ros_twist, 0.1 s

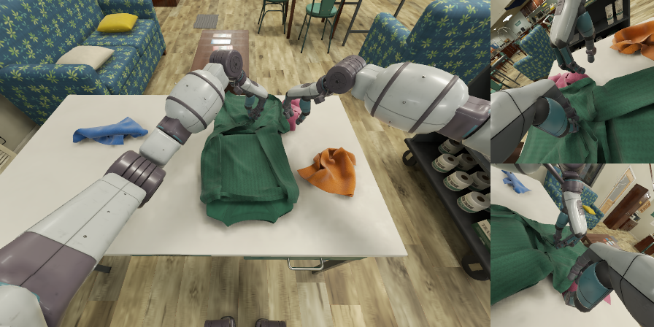R 787 -194 892, 0 0 -100, 77 64 0, 26, tips 21 34 153, 30 81 155, 6 81 154. L 837 -36 861, -4 8 -100, -42 90 8, 0, tips 22 -48 154, 31 -66 156, 6 -60 154. Base. Head 0 55. Camera 193 0 1421, 57 0 -82, 0 -100 0

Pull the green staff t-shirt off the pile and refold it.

right_twist: {linear: {x: 0.000, y: 0.000, z: 0.000}, angular: {x: 0.00, y: 0.00, z: -0.02}}
right_gripper: {position: 0.027}
right_thumb: {thumb_x: 0.000, thumb_y: 0.000, thumb_z: 0.000}
right_index: {index_x: 0.000, index_y: 0.000, index_z: 0.000}
right_middle: {middle_x: 0.000, middle_y: 0.000, middle_z: 0.000}
left_twist: {linear: {x: 0.000, y: 0.000, z: 0.000}, angular: {x: 0.00, y: 0.00, z: 0.00}}
left_gripper: {position: 0.000}
left_thumb: {thumb_x: 0.000, thumb_y: 0.000, thumb_z: 0.000}
left_index: {index_x: 0.000, index_y: 0.000, index_z: 0.000}
left_middle: {middle_x: 0.000, middle_y: 0.000, middle_z: 0.000}
cmd_vel: {linear: {x: 0.000, y: 0.000}, angular: {z: 0.00}}
head: {pan: 0.00, tilt: 0.00}
